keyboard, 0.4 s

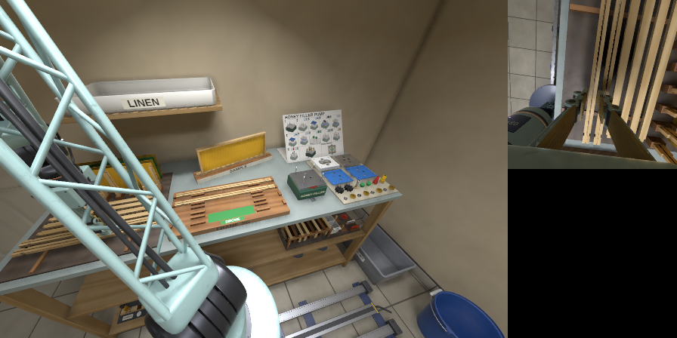R -558 559 379, 0 100 0, -26 0 97, 25. Base. Head -106 37. Camera 629, 0 60 80, 100 0 0

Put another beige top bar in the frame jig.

> d1 f14 s6
